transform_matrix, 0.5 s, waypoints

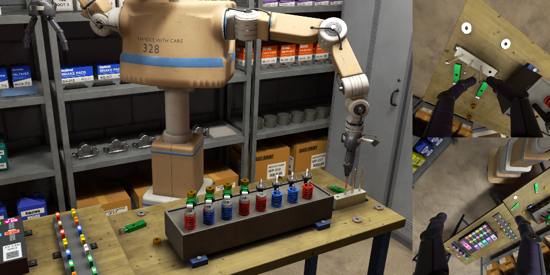R 312 -354 1363, 0 0 -100, 0 100 0, 126, tips 0 -74 146, 0 74 147. L 130 675 942, 0 0 -100, 97 -26 0, 18, tips 0 17 146, 0 -17 147. Base. Camera 1574 528 1582, -91 -23 -35, -25 97 0
right matrix: -1.000 0.001 -0.002 0.312 0.001 1.000 -0.001 -0.354 0.002 -0.001 -1.000 1.363; gripper: 0.126; thumb: 0.000 -0.074 0.146; index: 0.000 0.074 0.147
left matrix: 0.260 0.966 -0.005 0.130 0.966 -0.260 -0.002 0.675 -0.003 -0.004 -1.000 0.942; gripper: 0.018; thumb: 0.000 0.017 0.146; index: 0.000 -0.017 0.147
base: 0.000 0.000 0.000

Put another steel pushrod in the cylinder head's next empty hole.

right matrix: -1.000 0.001 -0.002 0.311 0.001 1.000 0.000 -0.354 0.002 0.000 -1.000 1.363
left matrix: 0.260 0.966 -0.004 0.130 0.966 -0.260 -0.001 0.675 -0.002 -0.003 -1.000 0.942; gripper: 0.006; thumb: 0.000 0.012 0.146; index: 0.000 -0.010 0.146
